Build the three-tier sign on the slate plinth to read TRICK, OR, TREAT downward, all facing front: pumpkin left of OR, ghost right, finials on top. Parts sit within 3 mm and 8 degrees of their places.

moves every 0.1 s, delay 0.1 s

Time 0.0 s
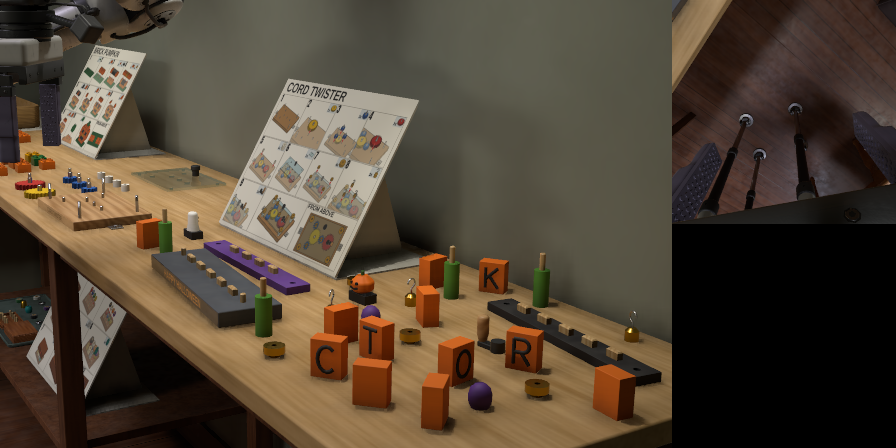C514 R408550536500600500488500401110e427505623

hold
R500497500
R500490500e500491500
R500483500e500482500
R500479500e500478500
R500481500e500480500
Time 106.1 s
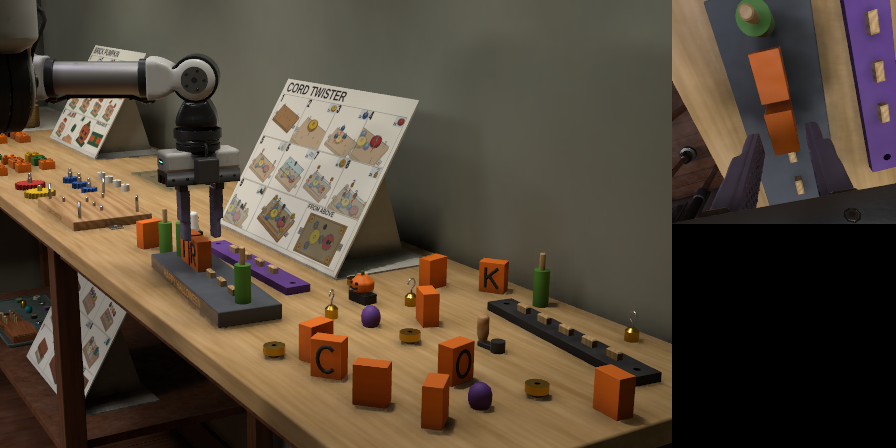C514 R448590604501600500590499544035e358532593

R524485457500492500500e523492511
R528492449499490500500
R530495447499489500500
R529498446499489500500
R530497446500488500500
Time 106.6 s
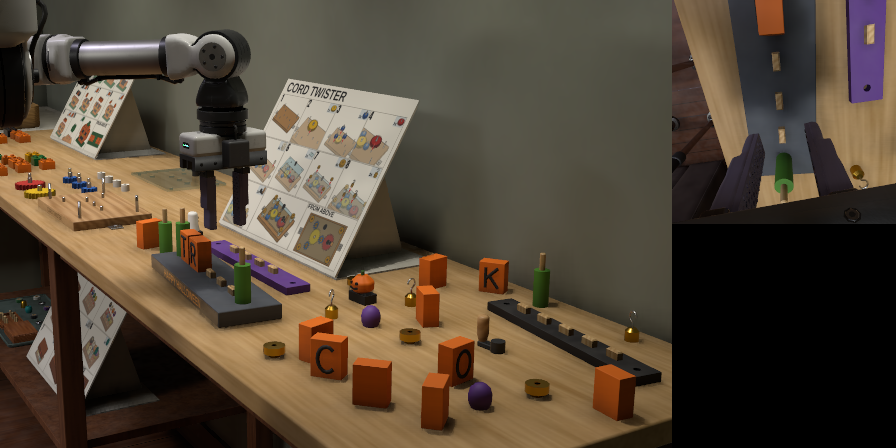C514 R460583581501600499582500558035e372528599

R530497446500487500500
R529497446500487500500
R529497446499487500500
R530496446499487499500
R530496446500487499500
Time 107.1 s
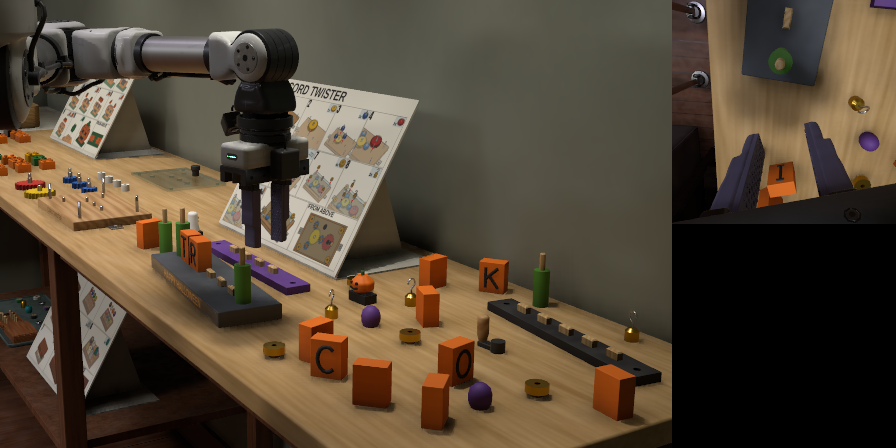C514 R476581551500600499566501575035e403525604

R529497446500487500500
R529497446500488500500
R529497446499488500500
R530497447499488499500e560499471
R529499449500489499500e556499467
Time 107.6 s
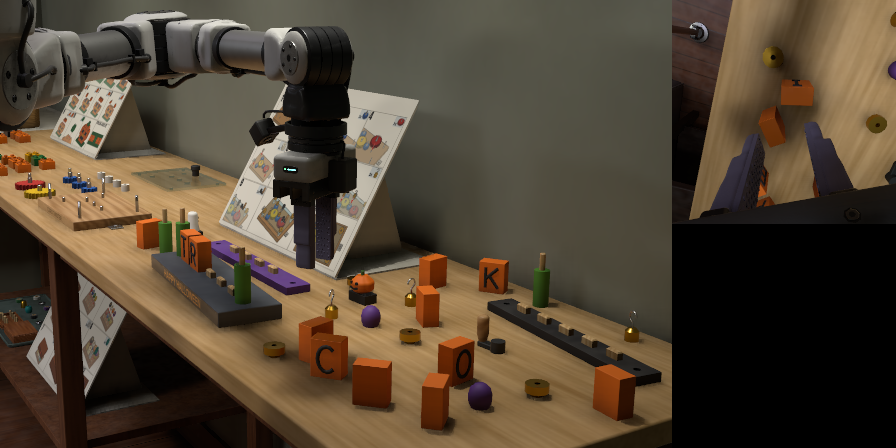C514 R492579522500600499546501589035e439522595

R527503451500491500500e551501465
R522511459500493500500
R515520471499494499500
R509522484499496499500
R504518494
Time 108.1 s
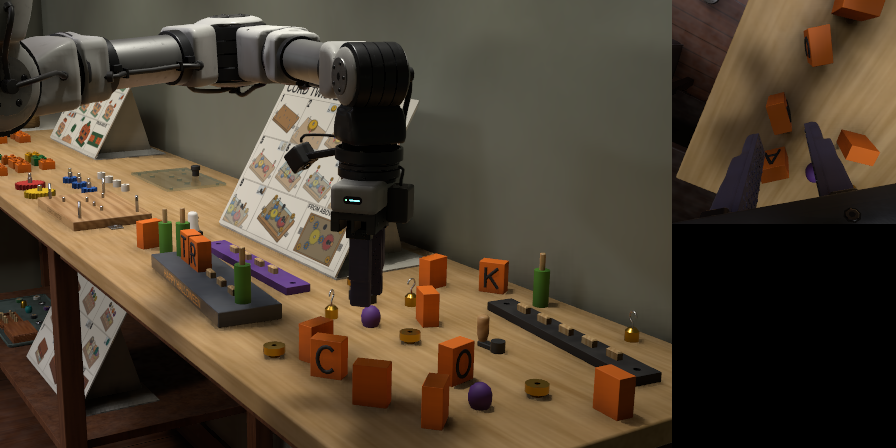C514 R504583498500600499531501595035e464523579

R501512499500499500500
hold
hold
R500500500
hold
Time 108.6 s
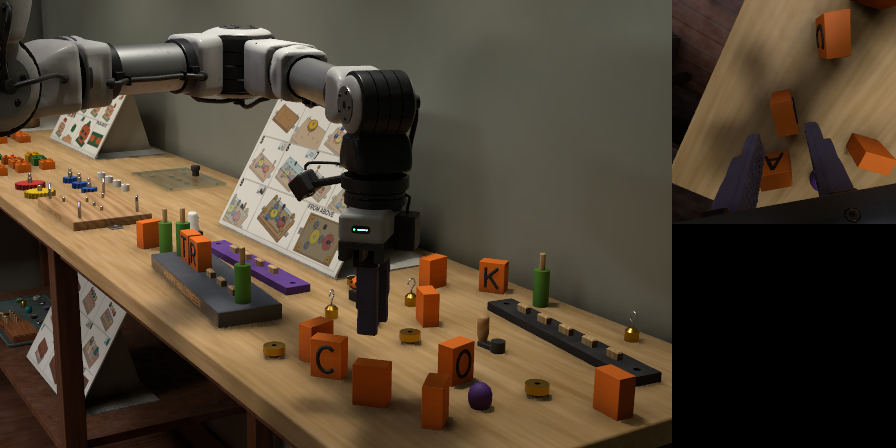C514 R505589497500600499529501596035e465526577

R500504500
R500512500
R500522500
R500532500
R500532500
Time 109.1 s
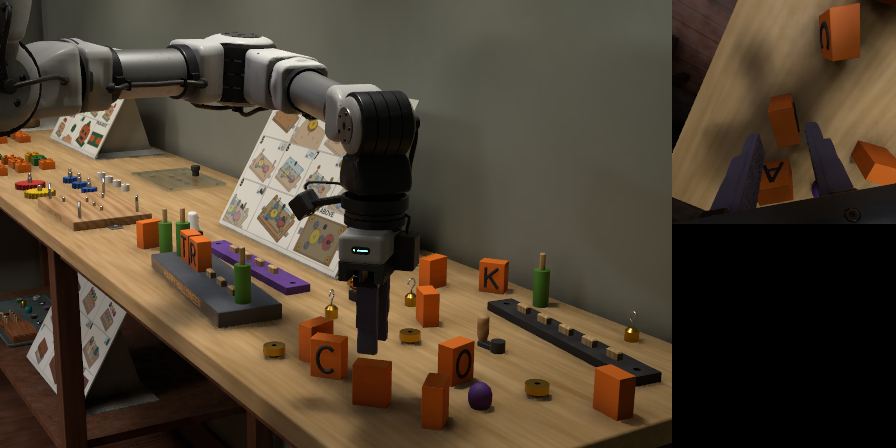C514 R505596496500600499529501596035e466529577

R500523500
R500513501500500499500
hold
R500501500
hold
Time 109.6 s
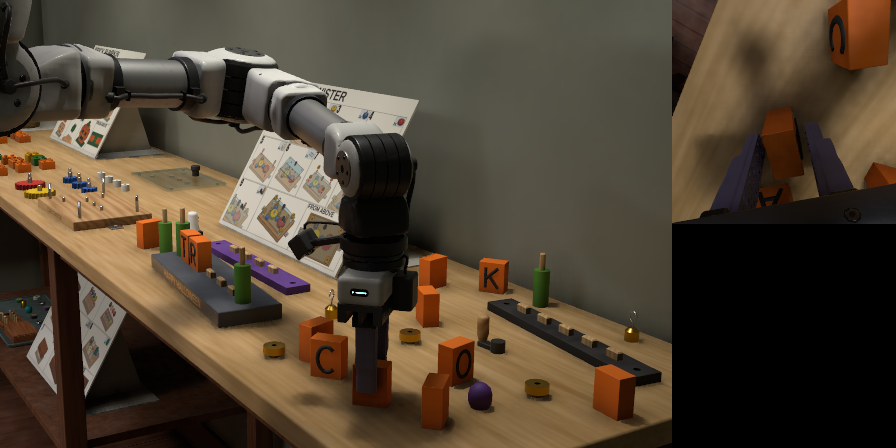C514 R506605496500600499529501596035e465534577

R500500500500500500465
hold
hold
hold
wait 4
R500492500
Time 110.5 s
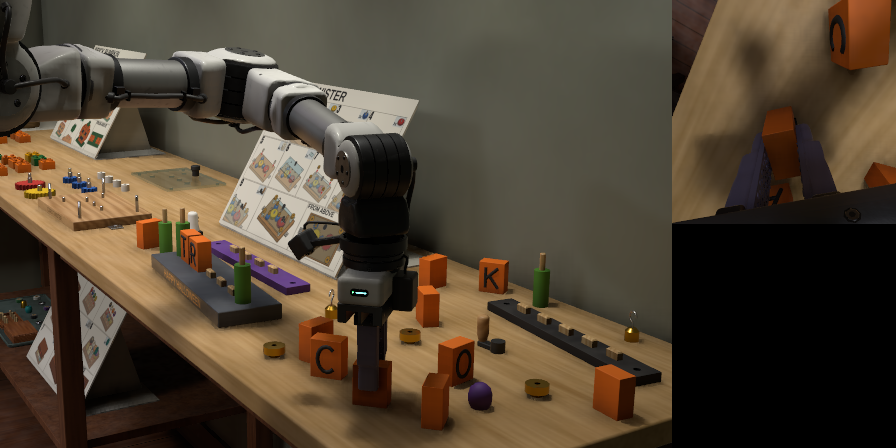C514 R506605496500600499529501596021e465534577

R500482500
R500471501500498500500
R499464503500495500500
R496467513500490501500
R492474525500485501500e479489519
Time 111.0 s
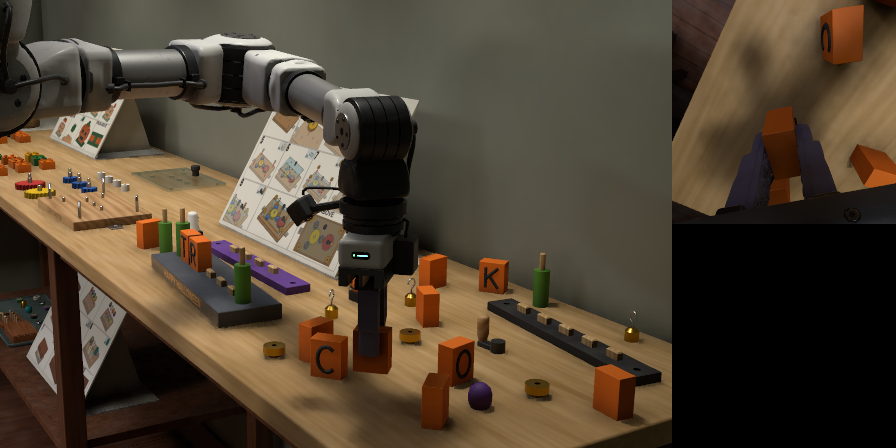C514 R505593497501600499525501597021e465528578

R488482538500480500500e468494526
R484488547500476500500
R483491551500472500500
R483494551500470500500
R483495550500470501500
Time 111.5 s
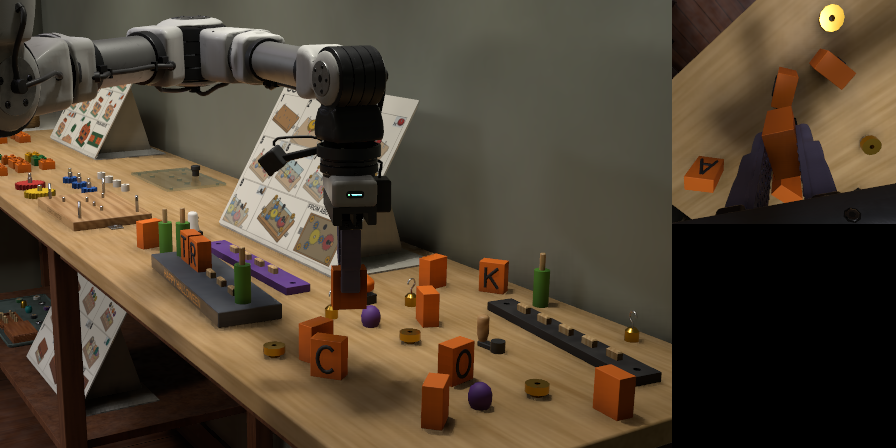C514 R499584518501600499485502599021e446523592

R482495549500470501500
R481494548501469501500e451499516
R479495546501468500500e451499512
R477495545500468500500
R475495544500468500500
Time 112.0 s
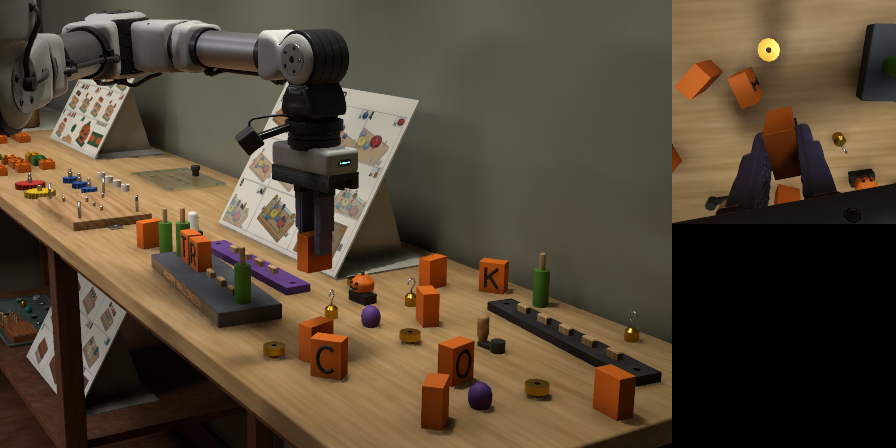C514 R489581545501600499433501574021e418522602

R473495543500469501500
R472495542501469501500
R470494542501469500500
R468494541500469500500e449499493
R466495541500470501500e452499490
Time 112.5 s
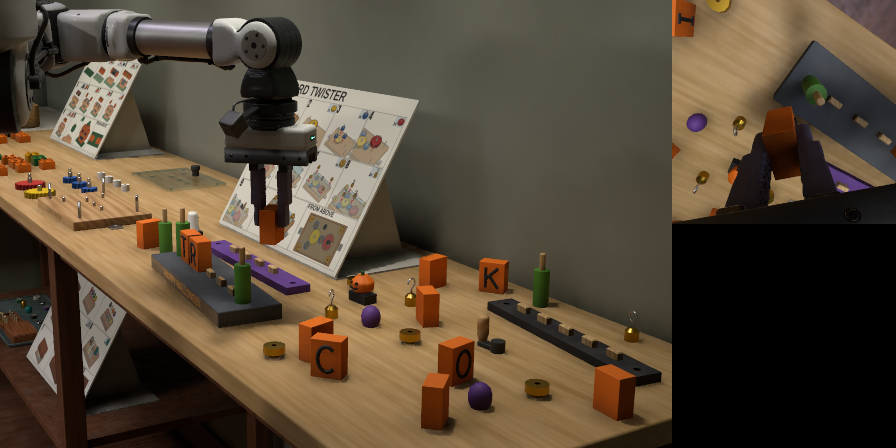C514 R474578568501600500403501523021e390519603

R466496541500472501500e454499488
R467499539500475500500
R470505536501478500500
R476514527501482501500
R484520518500486501500
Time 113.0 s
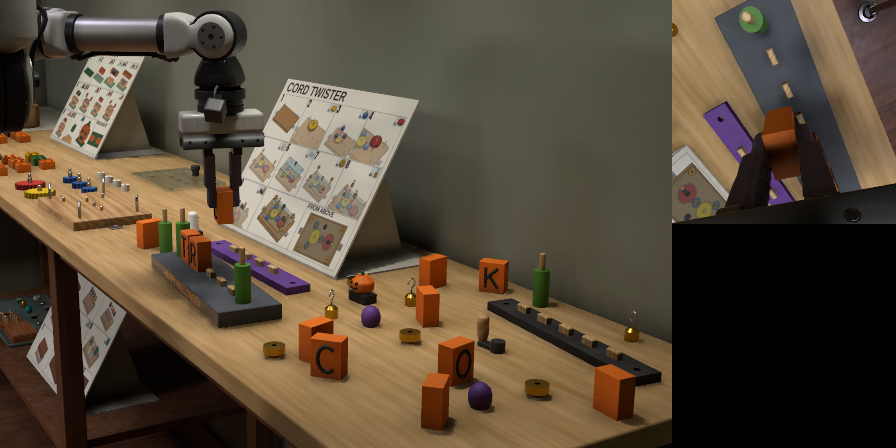C514 R456577590501600500404501472021e366519596

R492519510500491500500
R498514504500496500500
R500507500500499500500
hold
hold
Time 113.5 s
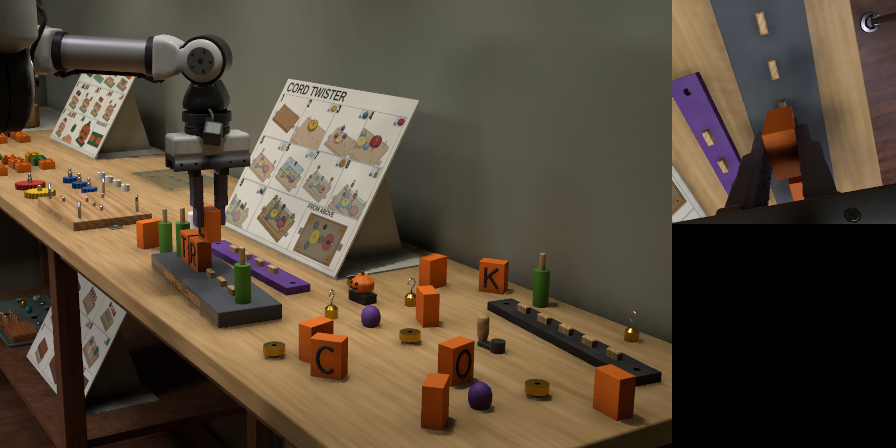C514 R452585595501600500409500458021e362523594

R500511500501500500500
R501523500
R501527500
R500525500
R500519499
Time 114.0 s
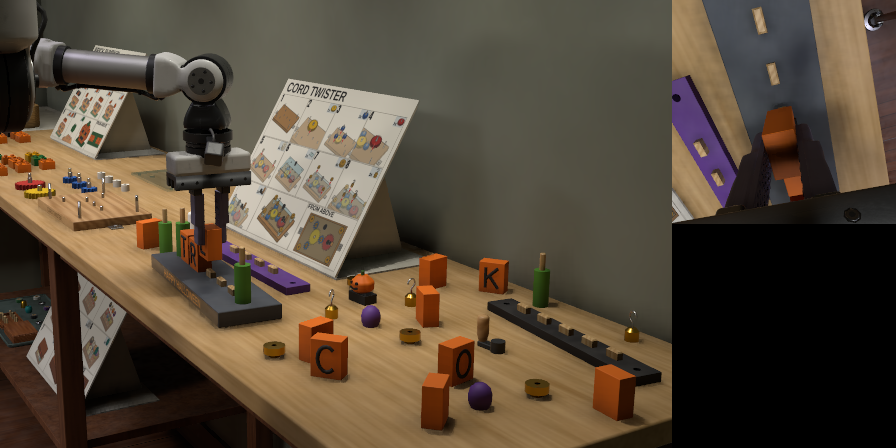C514 R452593595501600500409501458021e362526595

R500513500
R500507500
hold
hold
R500502500500500500514
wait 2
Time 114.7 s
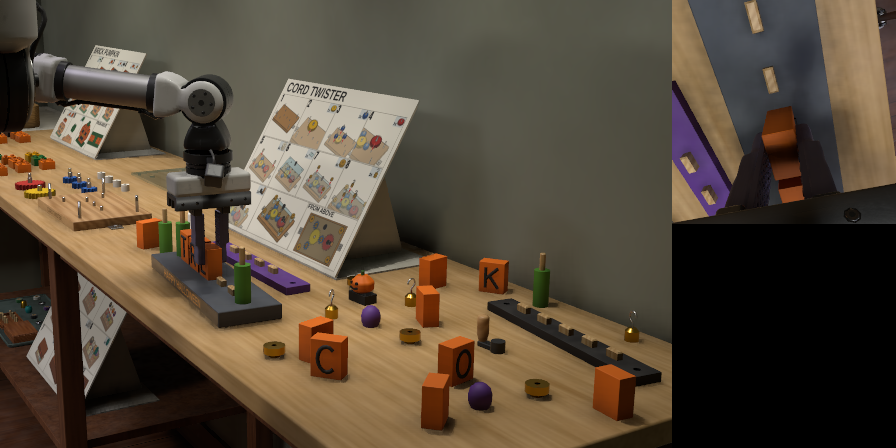C514 R452599595501600500409501458021e363529595

hold
hold
hold
R500494500
R500486500
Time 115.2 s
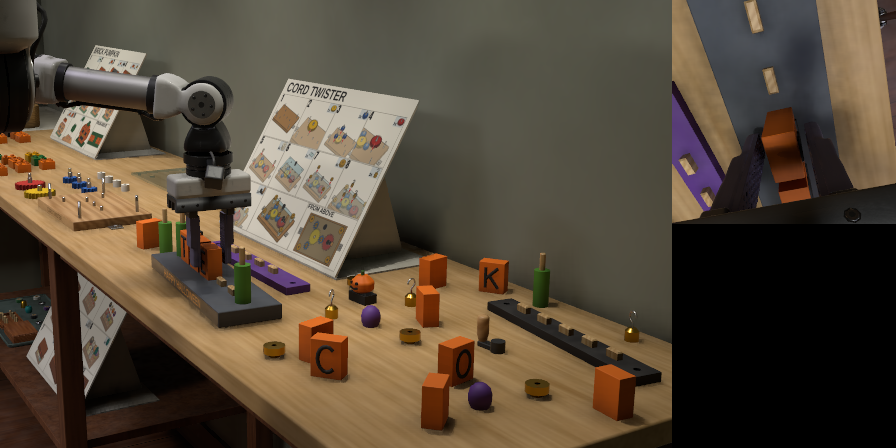C514 R452599595501600500409501458035e363529595

R501477500500499500500
R502470501500498500500e501489500
R506461503500495500500
R511451506499491500500
R514448507499490500500
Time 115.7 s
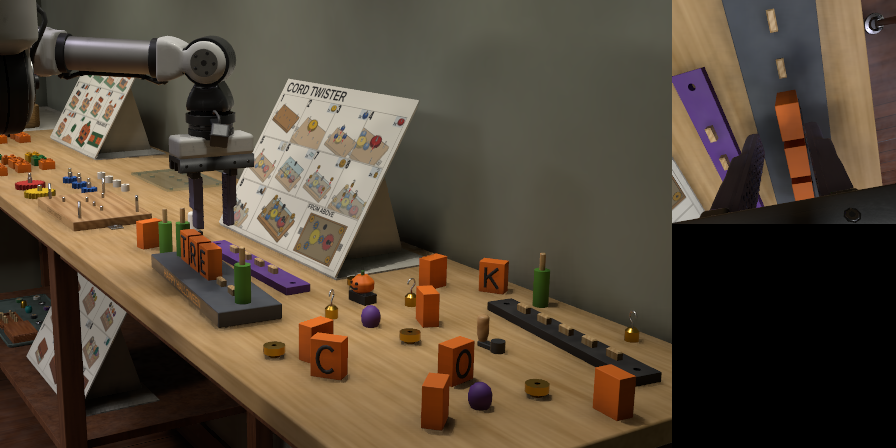C514 R454583596501600501412501453035e363523595

R514453507500491500500
R511464505500494500500
R507477503499496500500
R504488502
hold
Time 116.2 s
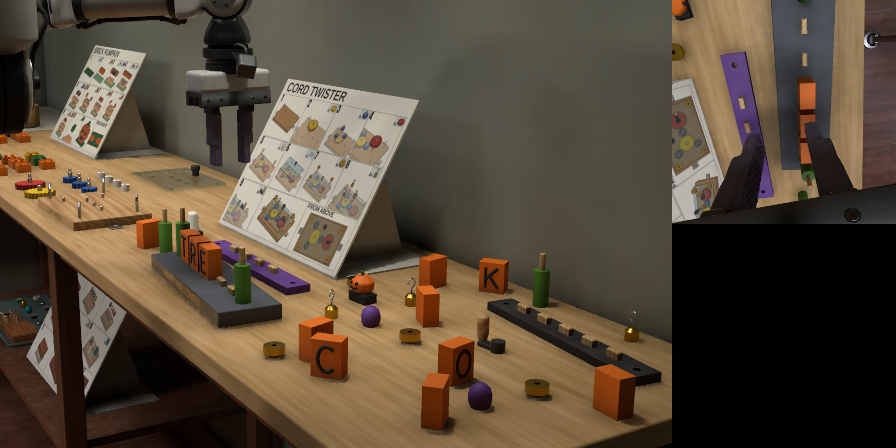C514 R460563598501600499419500442035e369512596

hold
hold
R507502501501503500500
R516505501501507500500
R530509502500513500500
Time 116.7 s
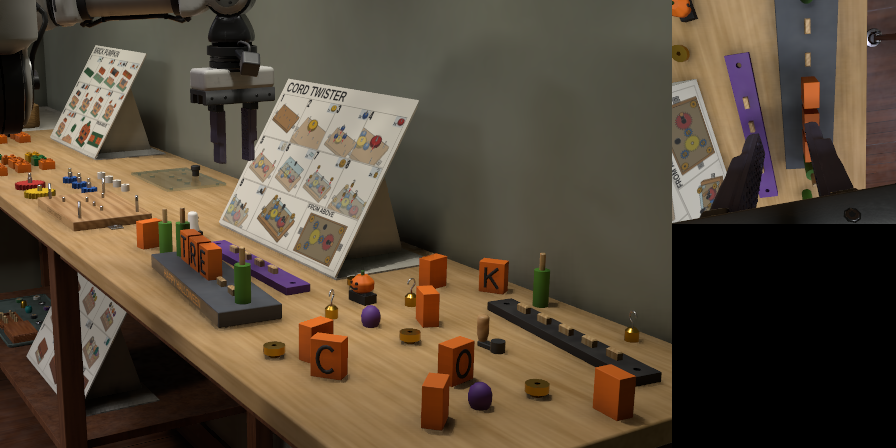C514 R462563599501600500417501445035e371511597

R541513503500519500500
R548514502500525500500
R549515502500528500500
R549514503500530499500
R549514503500531499500
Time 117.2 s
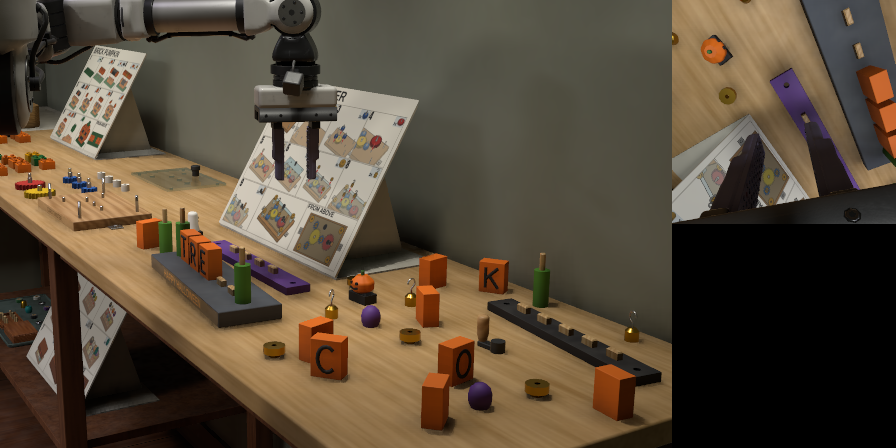C514 R485570600500600499401500484035e393515602

R549514502500531499500
R548515503501531500500
R549515503501531499500
R549515503501531499500
R549515503501529499500
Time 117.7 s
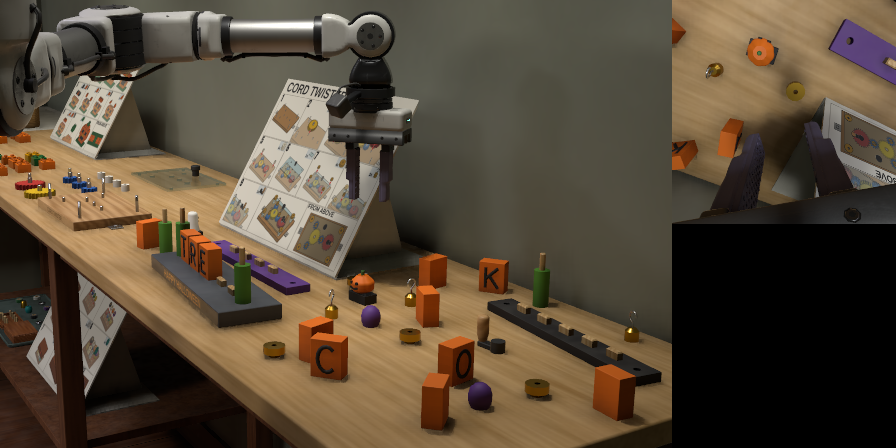C514 R512578601500600499409501541035e419520602

R547516503500526499500
R539517502500520499500
R530517502501515500500
R517514502501509500500
R506512501500504499500
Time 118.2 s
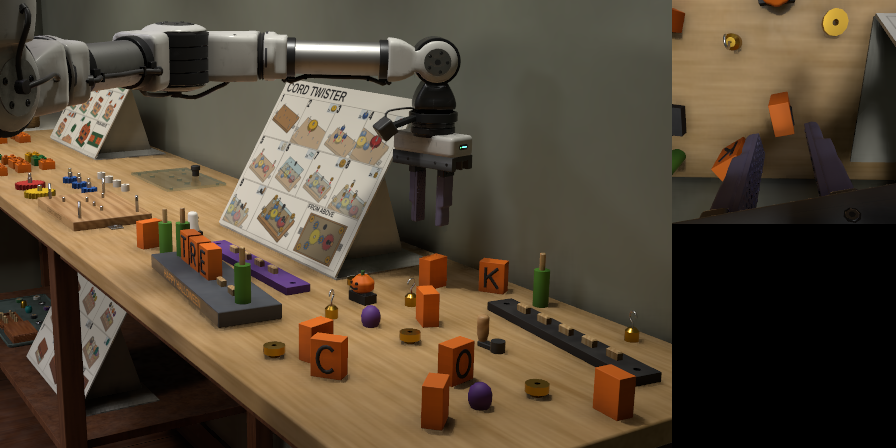C514 R533587602500600499432501573035e442526594

R501507501
hold
hold
R500507500
R500516500
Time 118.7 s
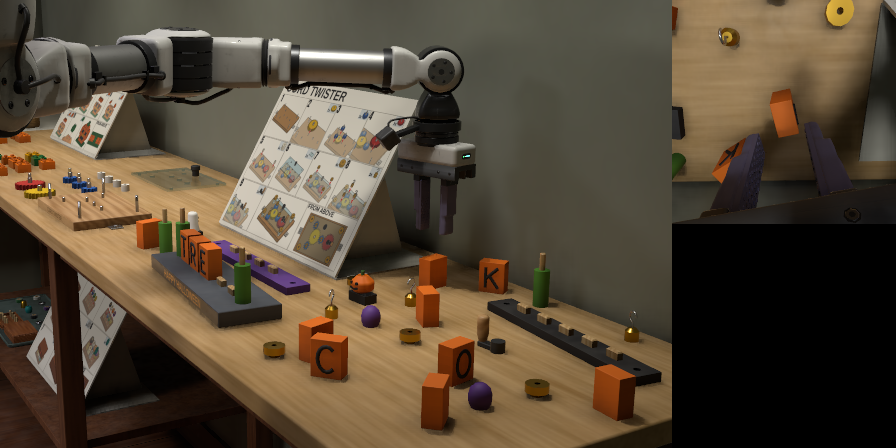C514 R533590602501600499433501574035e443527593

R500528500
R500534500
R500529500
R500519500
R500508500
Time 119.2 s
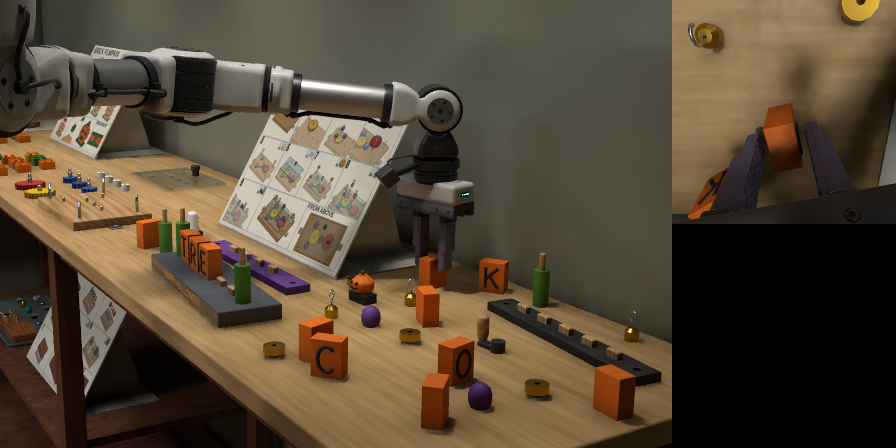C514 R533604602501600499433502574035e444534593

R500502500
hold
R500500500501500500465
hold
hold
hold
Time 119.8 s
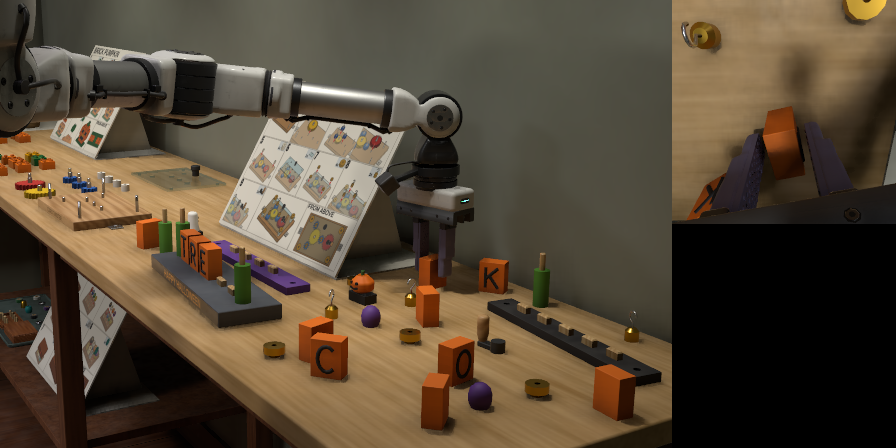C514 R533605602501600499433501574034e444535593

hold
hold
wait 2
R500491500
R500481500
R500471500500498500500
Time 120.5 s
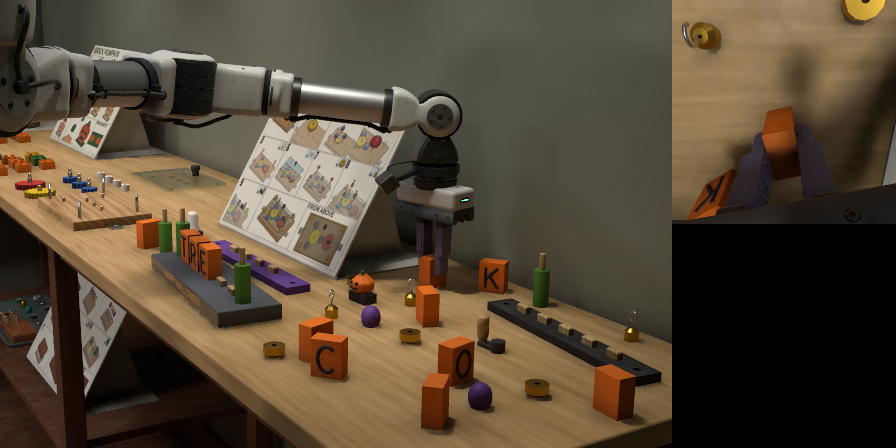C514 R533604602501600499433501574021e444534593

R498466499499496500500e496487502
R490468496499493500500
R479476492500489500500
R465484486500483500500
R454488482500478501500
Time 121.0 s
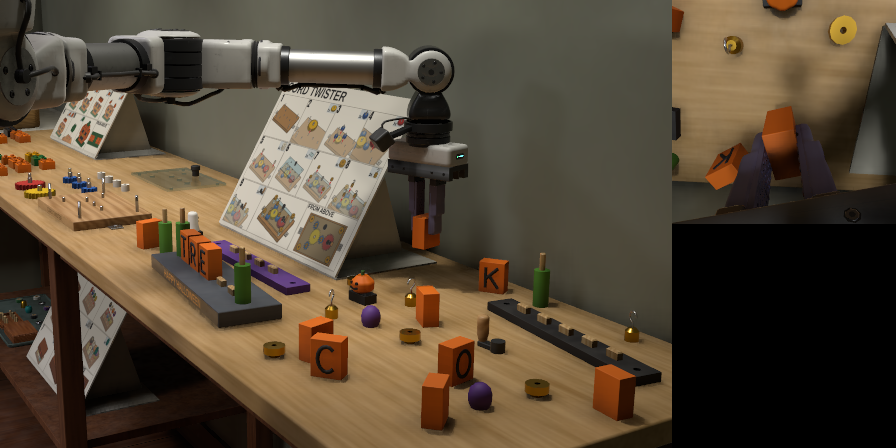C514 R529588601501600500425501566021e438527596

R448491479499474501500
R446494478499472501500
R446497478499471501500
R446497478499470501500
R445496478499470501500
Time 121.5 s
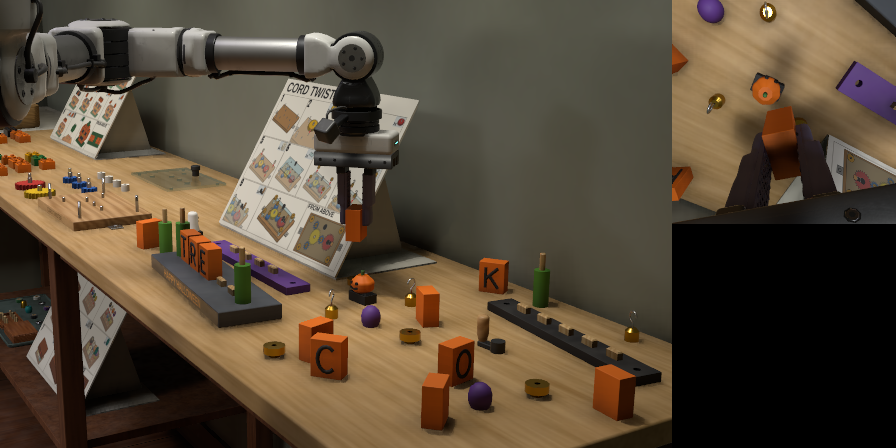C514 R501583590501600500403501524021e412525603

R445496478500471501500
R446497478500473501500
R447498479499475501500
R454501482499480500500
R465505485499485500500
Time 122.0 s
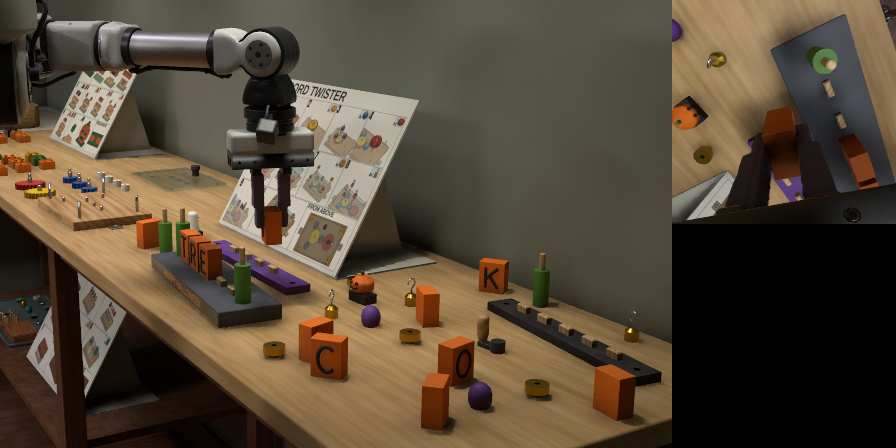C514 R472582578501600501404501472021e385522602

R480509491499491501500
R492510496
R497507499500499501500
R499502500
hold
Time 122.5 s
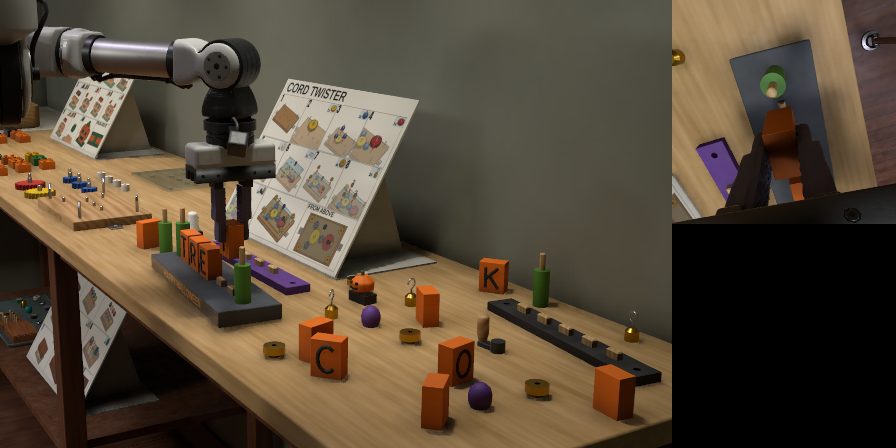C514 R462585574500600500409500458021e375524600

hold
R501511500e499510500
R501522501500500499500
R501526501
R500524500
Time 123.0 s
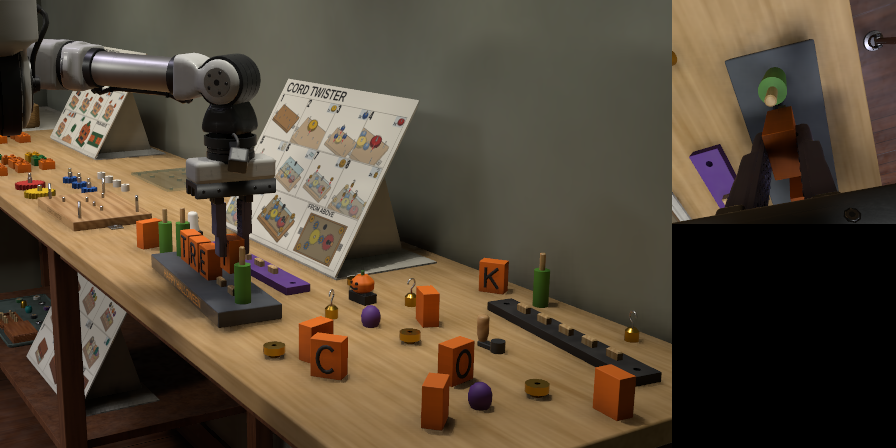C514 R462591574500600500409500458021e375527600

R500520499
R500514500
R500507500
hold
hold
R500501500500500500514
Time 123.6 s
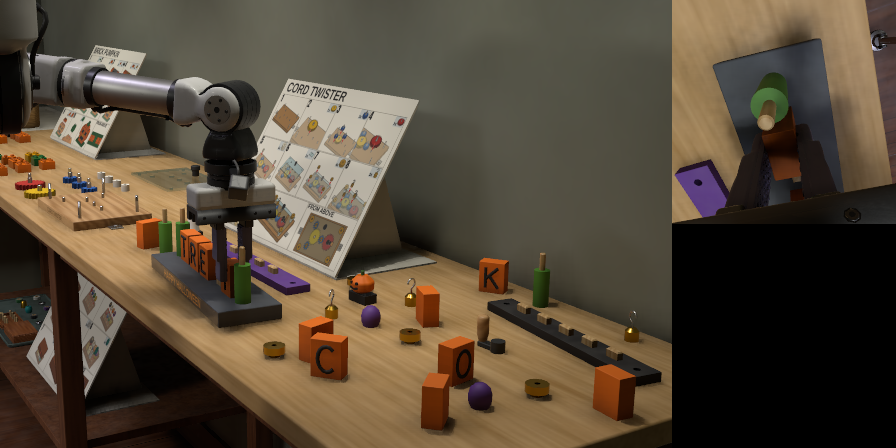C514 R462599574501600500409501458021e376531600

hold
hold
R500501500
hold
hold
R500496500
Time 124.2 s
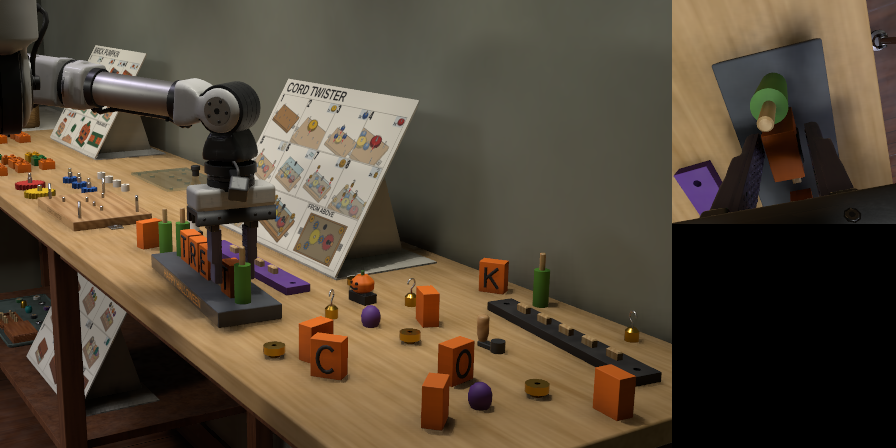C514 R462599574501600500409501458035e376532600

R500489500
R500481500500501500500
R500475498500502500500
R503473495500505500500
R506474489500508500500
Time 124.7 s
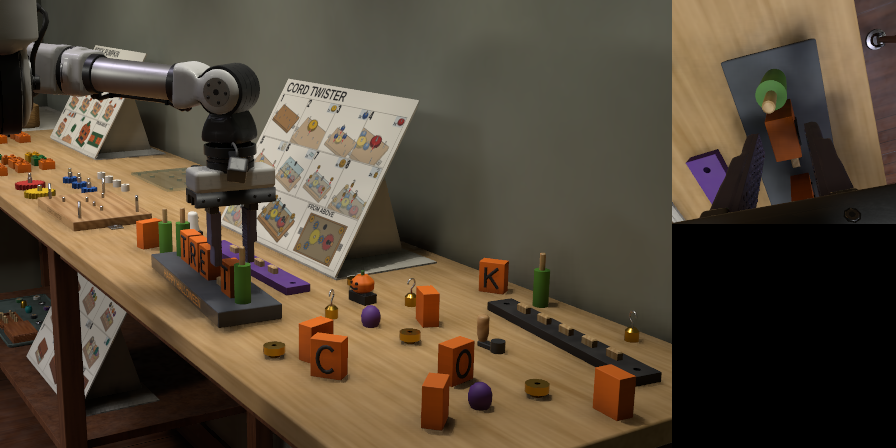C514 R462592574501600500409501459035e375528600

R509475481500511500500
R512475473500514500500
R516474465500517500500
R519474459500520500500e543489506
R520475456500521500500e549490504
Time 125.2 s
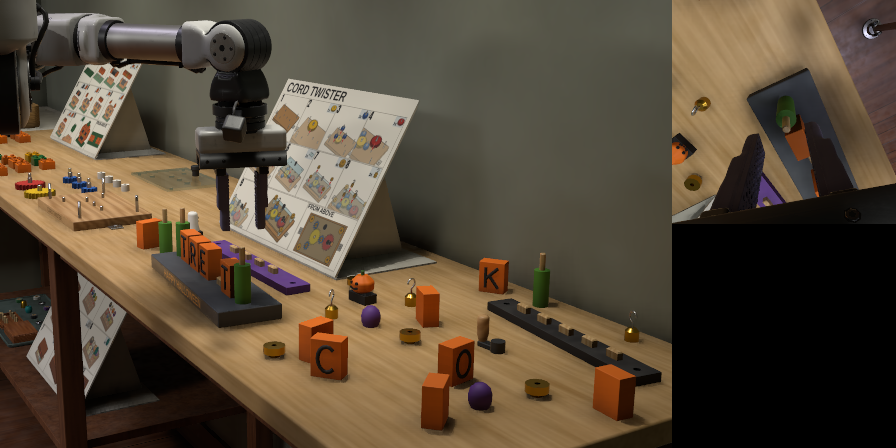C514 R467577562501600500402501481035e386520602

R520476456499521500500
R518479460499518500500
R516482467499514500500
R512486475500509500500
R507491484500505500500
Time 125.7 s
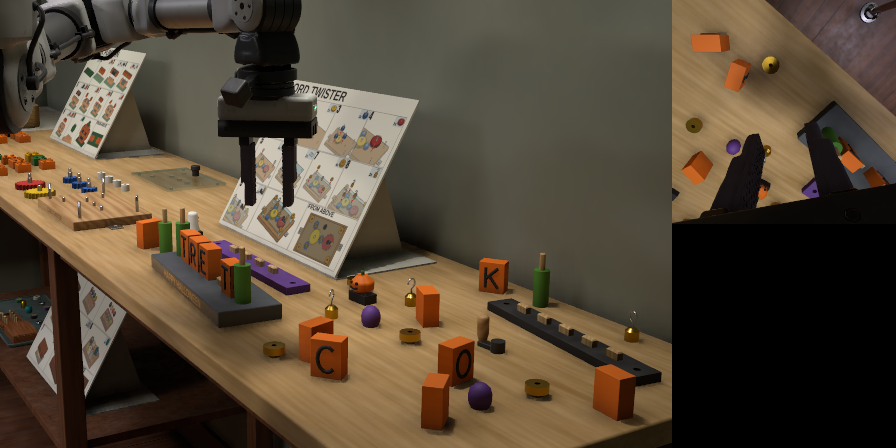C514 R477565540501600500401501517035e412513602

R504495492
R501498497499501500500
R500500499
hold
hold
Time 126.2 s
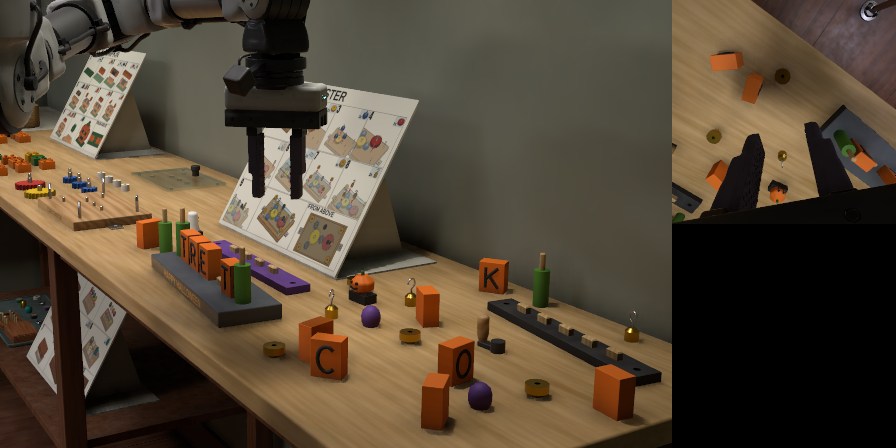C514 R479563535501600500402501522035e417511601

R505503495
R511505488
R519509477500501500500
R527514468e548503486
R532516462500501500500e555505481
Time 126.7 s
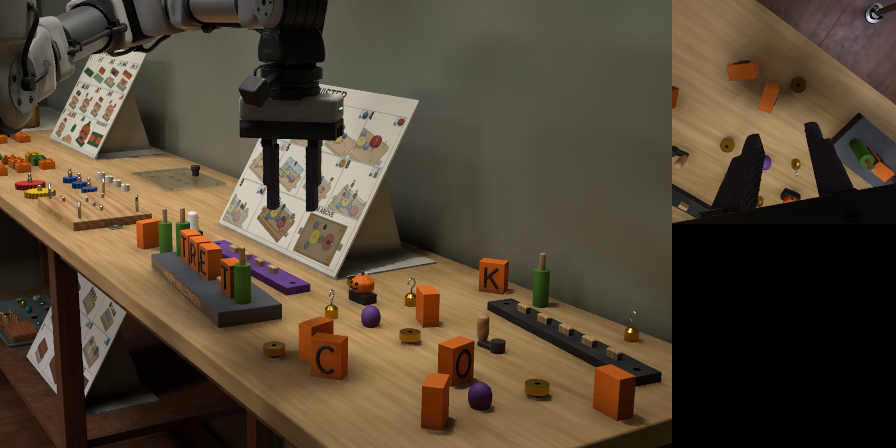C514 R485566528500600499403500522035e425511599

R534517459500502500500e556506476
R535518458
R535518458500502499500
R535517458500502499500
R535517459500502499500
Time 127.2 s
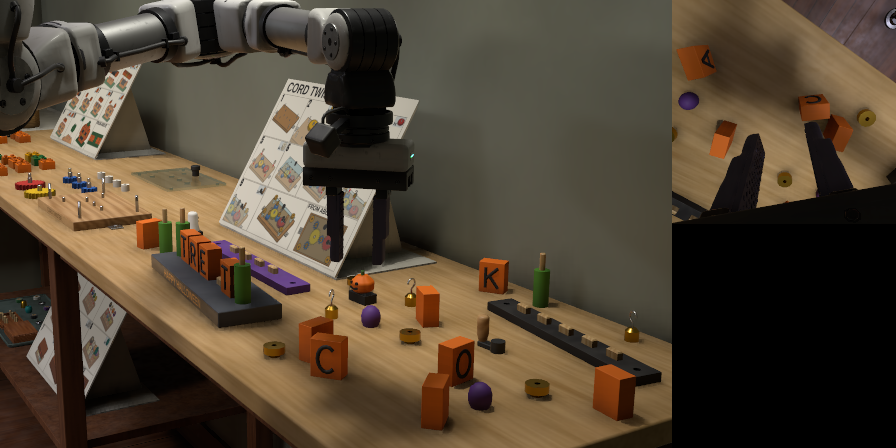C514 R504575506500600500403500526035e455514585

R534518460
R531518463499501499500
R525518471
R519517479500501500500
R510514488
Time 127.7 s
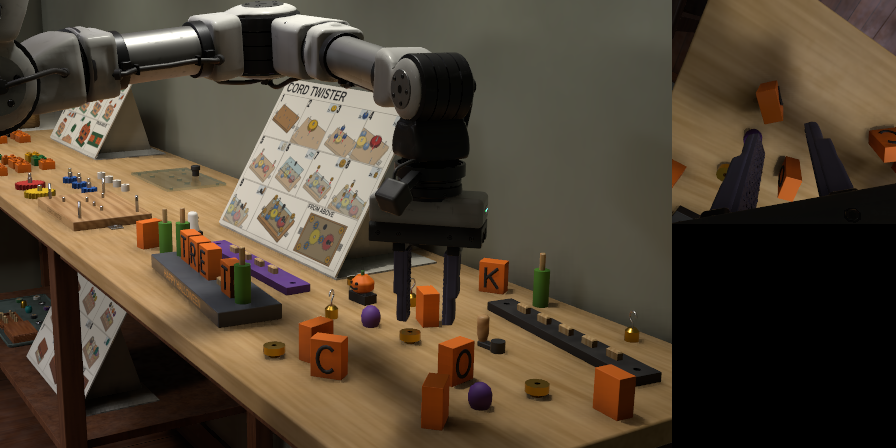C514 R519585487500600499404500528035e474519566

R503511496
R501506500
hold
hold
hold
R500508500
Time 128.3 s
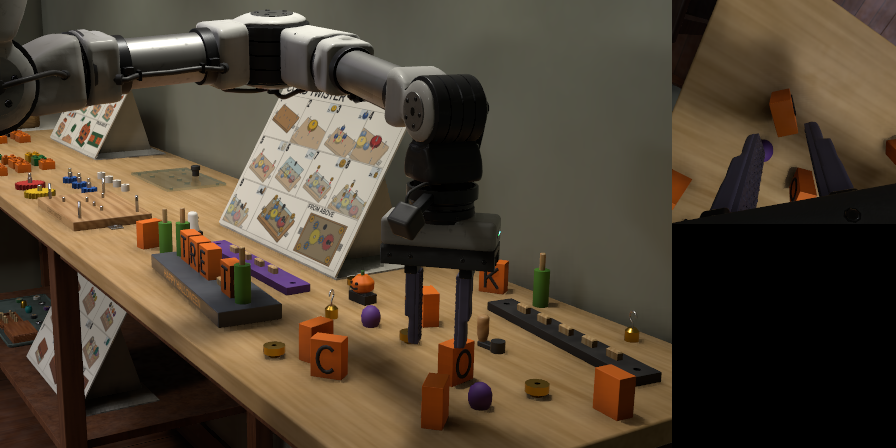C514 R521589484499600499404500528035e477521563

R500517500
R500528500
R500534500
R500529500
R500518500
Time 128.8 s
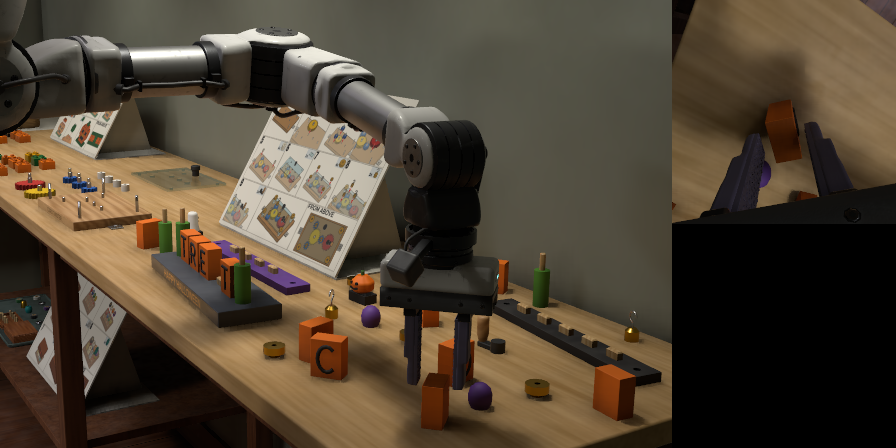C514 R521602484499600499404500528035e478527562

R500508500500500499500
hold
hold
R500500501500500500465
hold
hold
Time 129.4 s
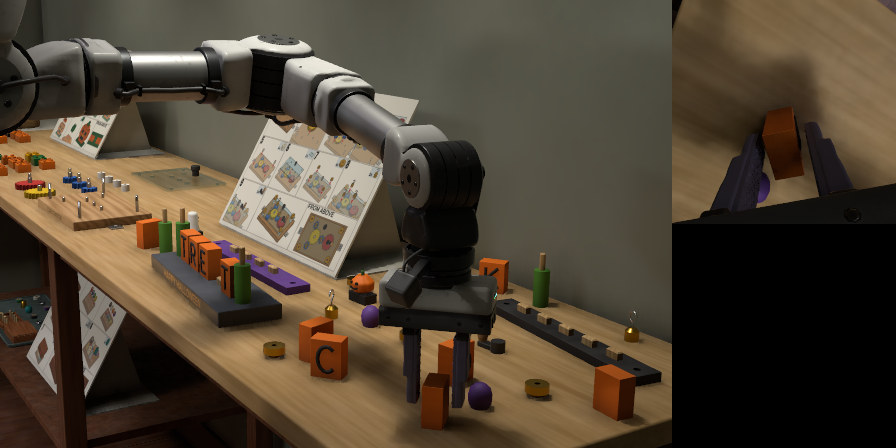C514 R521605484500600499404500528035e478529562

hold
hold
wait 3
R500492500
R500482500e499494502
R500470500
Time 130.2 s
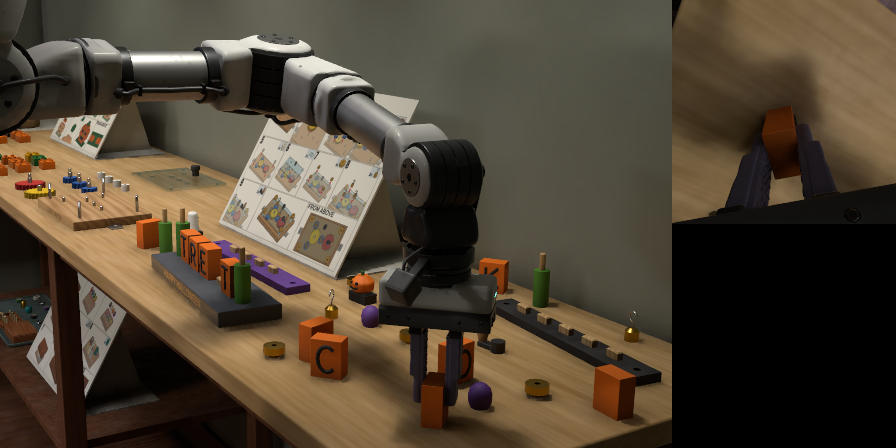C514 R521604484500600499404500528021e478528562

R498463503500499500500
R491465513500497500500
R483473526500495500500
R475482538500493501500
R469488547500491501500
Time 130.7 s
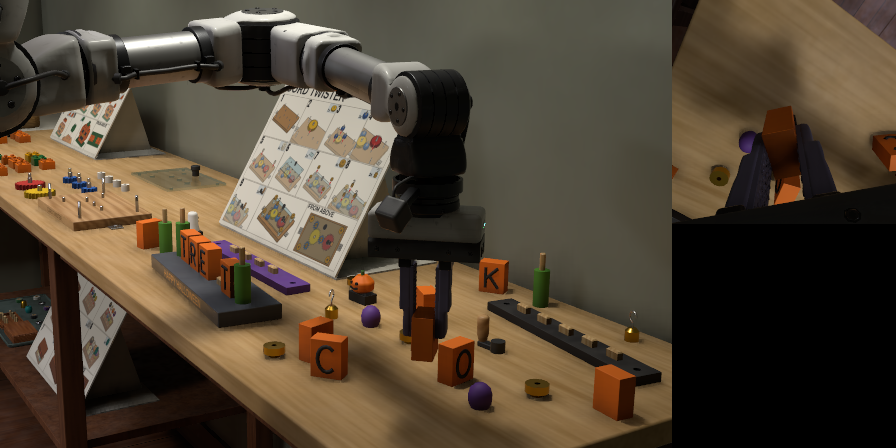C514 R517587490501600499403501524021e473520569

R467492551500490501500e454495543
R466493552500490501500e450497540
R466495552500489501500e446496536
R466495552501489500500e442495532
R466494552501489500500e439497528
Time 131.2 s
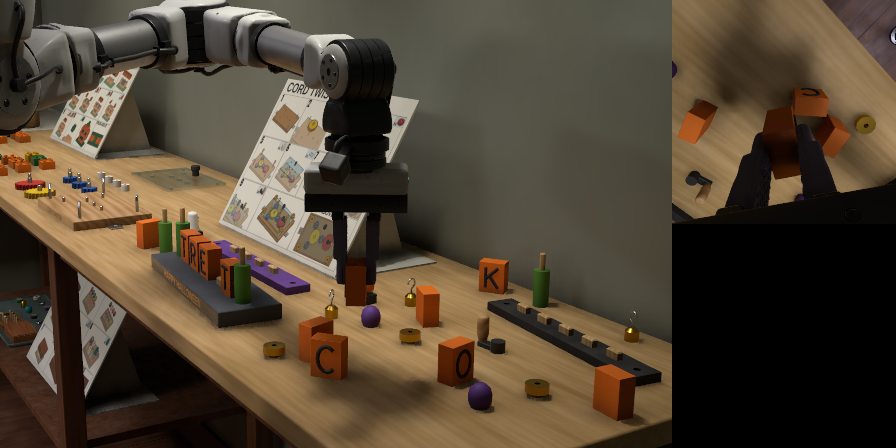C514 R500582518501600499400501505021e447516591

R466494552500488501500
R466495552500488501500
R467495552500489501500
R467494552500489500500
R466494551501489500500e433500501
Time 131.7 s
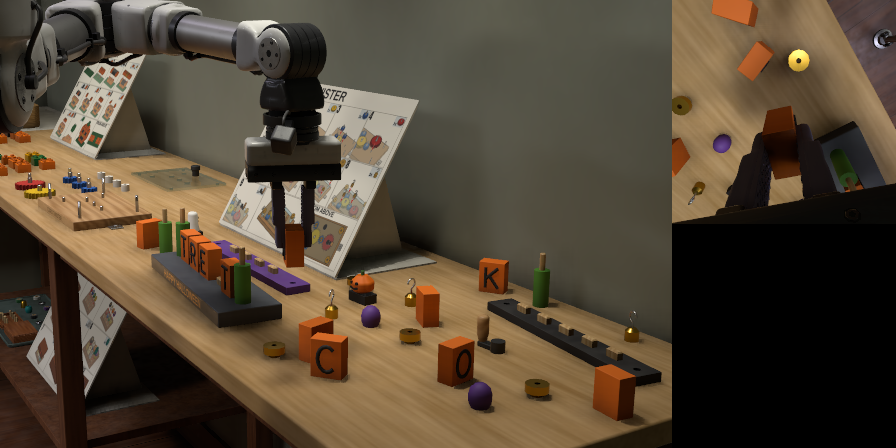C514 R482579546501600499401501484021e411514602

R466494551501489501500
R467495551500490501500
R468499550500491500500
R471504545501492500500
R478513534501494501500
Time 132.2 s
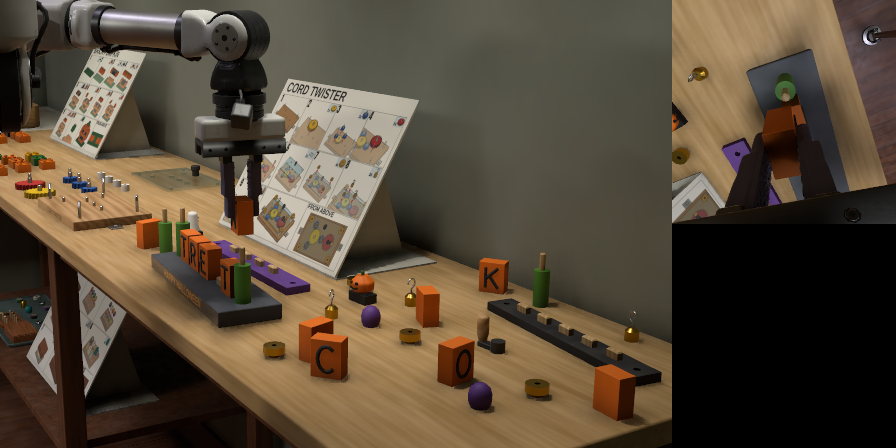C514 R464576574501600500406501465021e377515599

R486520522500496501500e483512495
R493519511500497500500e492513498
R498514504
R500508500
hold
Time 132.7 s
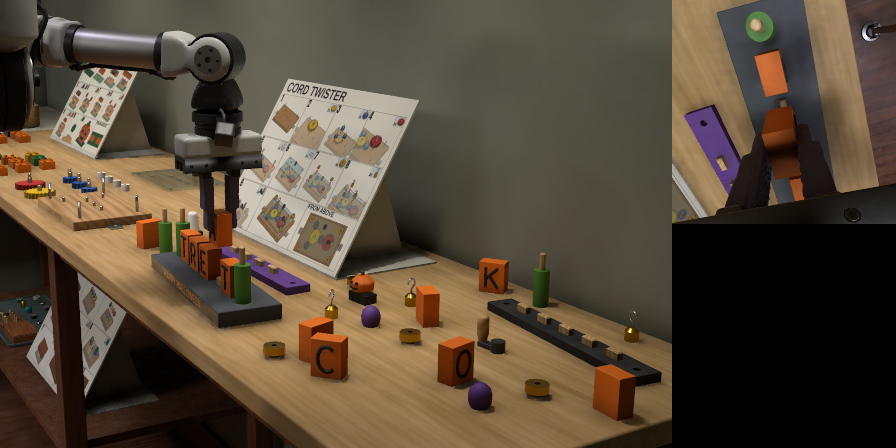C514 R457584585501600500409501458021e368520597

hold
hold
R500511501
R500522501499500500500
R500526501
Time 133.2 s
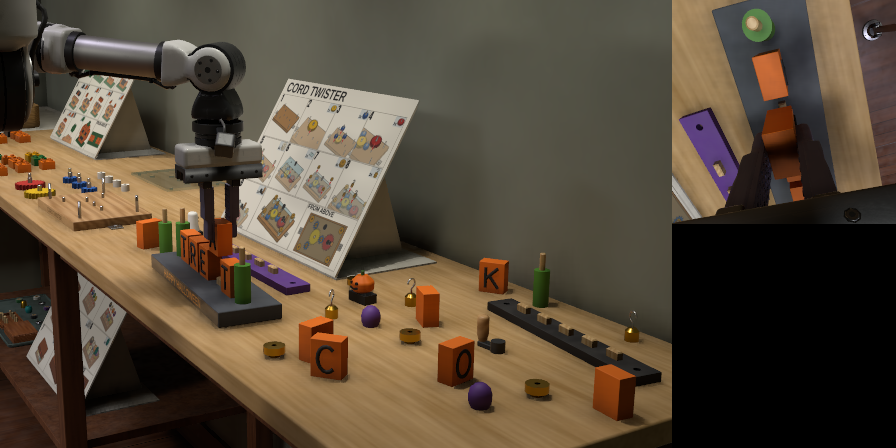C514 R457589584501600500409500458021e368521597

R500525500
R500519500
R500513500
R500506500
R500502500
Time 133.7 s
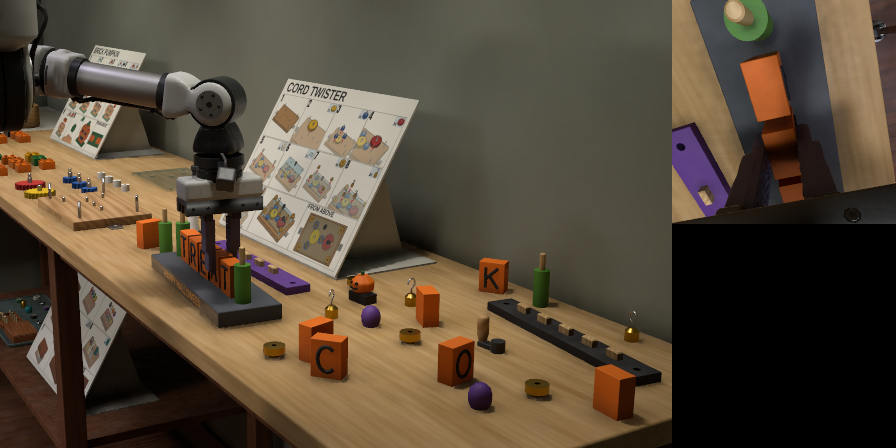C514 R457599585501600499409500458021e368527598

hold
hold
R500501500500500500514
hold
hold
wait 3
